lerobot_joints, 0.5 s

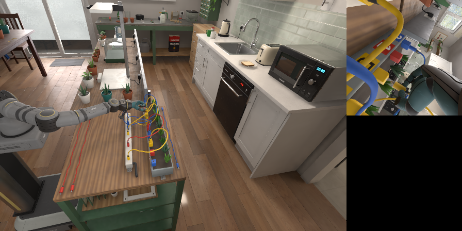R joints 38 95 82 73 -164 19 -1, 753 57 928, 88 -33 -35, 37 93 3, 2, tips 15 28 90, 15 47 92, 6 38 53. Torso joints 561. Base. Camera 665 -833 1595, 22 75 -63, 97 -24 6
{"j1.pos": 38.0, "j2.pos": 95.4, "j3.pos": 81.9, "j4.pos": 73.2, "j5.pos": -163.8, "j6.pos": 18.7, "j7.pos": -1.0, "grip.pos": 2, "thumb_x.pos": 15.0, "thumb_y.pos": 28.2, "thumb_z.pos": 90.0, "index_x.pos": 15.4, "index_y.pos": 47.5, "index_z.pos": 91.5, "middle_x.pos": 5.5, "middle_y.pos": 38.0, "middle_z.pos": 52.6, "t1.pos": 561.2, "forward.pos": 0.0, "left.pos": 0.0, "turn_left.pos": 0.0}

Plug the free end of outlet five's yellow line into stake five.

{"j1.pos": 38.6, "j2.pos": 103.0, "j3.pos": 88.2, "j4.pos": 73.4, "j5.pos": -166.1, "j6.pos": 19.9, "j7.pos": -10.3, "grip.pos": 0, "thumb_x.pos": 16.8, "thumb_y.pos": 41.5, "thumb_z.pos": 83.4, "index_x.pos": 17.9, "index_y.pos": 34.5, "index_z.pos": 83.6, "middle_x.pos": 5.5, "middle_y.pos": 37.5, "middle_z.pos": 53.3, "t1.pos": 564.1, "forward.pos": 0.0, "left.pos": 0.1, "turn_left.pos": 0.0}
